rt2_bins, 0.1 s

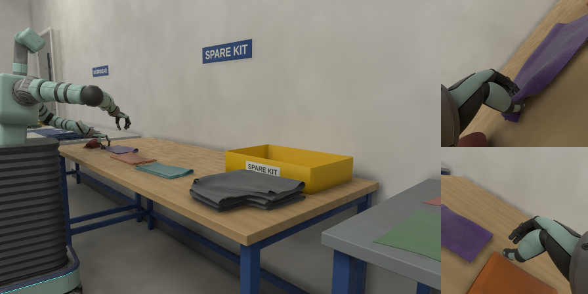R 503 -117 168, 9 36 -93, 98 11 13, 21, tips 13 23 104, 18 56 105, 4 56 105. L 487 185 21, 34 -2 -94, -94 5 -34, 14, tips 13 -24 105, 18 -53 105, 4 -49 106. Base. Camera -74 -1925 349, 56 81 -16, 82 -57 0

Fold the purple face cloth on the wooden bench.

0 128 128 128 128 128 128 189 128 128 128 128 128 128 128 128 128 127 128 128 128 128 128 255 128 127 128 128 129 128 128 129 128 128 128 128
